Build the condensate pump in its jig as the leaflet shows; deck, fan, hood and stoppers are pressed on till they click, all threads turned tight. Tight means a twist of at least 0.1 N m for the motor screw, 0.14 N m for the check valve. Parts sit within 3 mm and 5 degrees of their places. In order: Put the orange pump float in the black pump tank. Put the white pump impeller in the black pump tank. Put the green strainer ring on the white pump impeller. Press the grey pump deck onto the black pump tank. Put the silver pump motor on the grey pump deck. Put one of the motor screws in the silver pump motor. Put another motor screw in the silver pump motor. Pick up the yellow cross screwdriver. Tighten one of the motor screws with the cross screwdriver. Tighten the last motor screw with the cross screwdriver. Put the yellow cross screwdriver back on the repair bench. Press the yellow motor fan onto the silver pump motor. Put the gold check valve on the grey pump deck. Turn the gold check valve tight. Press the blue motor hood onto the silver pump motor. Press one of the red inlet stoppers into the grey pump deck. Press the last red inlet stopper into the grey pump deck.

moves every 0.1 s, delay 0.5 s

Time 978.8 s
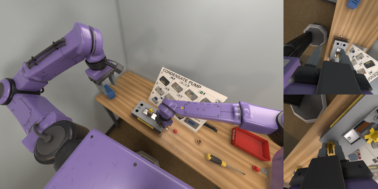C553 R532647302501600501472500596025e600558267 L462585323502600500552499585056e388566303

hold
R500501500501500501515
hold
hold
hold
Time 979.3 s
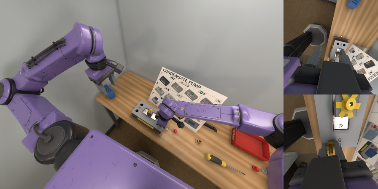C553 R532647302501600500545499589025e601563266 L462585323502600500552499585056e388566303

R500499500500496500500
R499500500500478500500
R500500500500457499500
R500500500500443499500
R500500499500439499500
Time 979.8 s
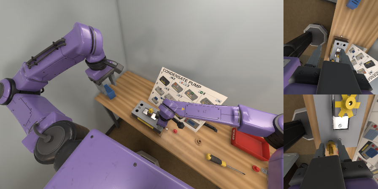C553 R532647302500600501545499589040e602563266 L462585323502600500552499585056e388566303

R500499500500438500500
R500500499500439500500e494487501
R500500500500439500500
R500500500500439499500
R500499500500438499500
